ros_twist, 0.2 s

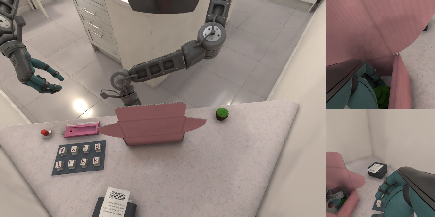R 500 -351 252, -9 61 -78, 99 14 0, 30, tips 15 24 124, 24 69 125, 7 69 125, -10 40 66. L 559 -93 43, 4 -5 -100, -78 -62 0, 47, tips 15 -14 124, 23 -76 126, 7 -77 125, -10 -41 61. Base. Camera 870 33 666, -55 -2 -83, -4 100 0

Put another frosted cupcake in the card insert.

right_twist: {linear: {x: 0.000, y: 0.000, z: 0.000}, angular: {x: 0.00, y: 0.00, z: 0.00}}
right_gripper: {position: 0.030}
right_thumb: {thumb_x: 0.000, thumb_y: 0.000, thumb_z: 0.000}
right_index: {index_x: 0.000, index_y: 0.000, index_z: 0.000}
right_middle: {middle_x: 0.000, middle_y: 0.000, middle_z: 0.000}
right_ring: {ring_x: 0.000, ring_y: 0.000, ring_z: 0.000}
left_twist: {linear: {x: 0.000, y: 0.000, z: 0.000}, angular: {x: 0.00, y: 0.00, z: 0.00}}
left_gripper: {position: 0.050}
left_thumb: {thumb_x: -0.002, thumb_y: 0.021, thumb_z: 0.000}
left_index: {index_x: 0.001, index_y: -0.022, index_z: 0.001}
left_middle: {middle_x: 0.000, middle_y: -0.021, middle_z: -0.001}
left_ring: {ring_x: 0.000, ring_y: 0.000, ring_z: 0.000}
cmd_vel: {linear: {x: 0.000, y: 0.000}, angular: {z: 0.00}}
